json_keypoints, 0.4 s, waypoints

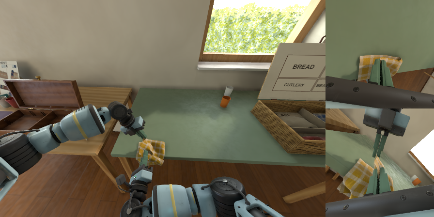R 455 102 44, 100 0 -1, 1 -55 83, 3. L 548 125 53, 2 -45 -89, 0 -89 45, 2. Base. Head 3 39. Camera 192 4 540, 78 4 -63, 5 -100 0
{"right": {"points": [335.3, 102.3, 45.3, 455.2, 108.5, 35.0, 455.4, 96.0, 53.9]}, "left": {"points": [545.5, 179.6, 159.9, 548.2, 115.3, 58.0, 548.1, 135.0, 47.9]}, "base": [0.0, 0.0, 0.000], "head": [0.050, 0.680]}

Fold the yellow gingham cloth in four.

{"right": {"points": [334.4, 104.8, 37.0, 454.4, 109.3, 28.0, 454.4, 100.0, 45.8]}, "left": {"points": [546.4, 186.1, 151.1, 548.1, 117.7, 51.7, 548.0, 138.8, 40.1]}, "base": [0.0, -0.1, 0.000]}
